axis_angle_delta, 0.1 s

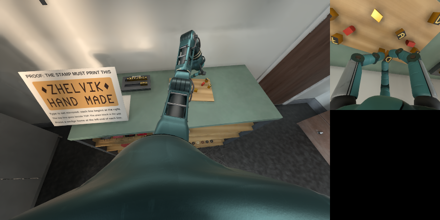R 639 -234 80, 10 5 -99, 27 96 7, 16, tips 0 -10 148, 16 9 152, -17 10 151. Base. Camera 97 -7 599, 50 -5 -86, -11 -99 0

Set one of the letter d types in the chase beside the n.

position: 2.7 3.1 0.2; rotation: 0.33 -0.40 -0.86 16.4; gripper: 0.1; thumb: 0.0 0.0 0.0; index: -1.2 -0.6 -0.6; middle: 1.2 -0.6 -0.6
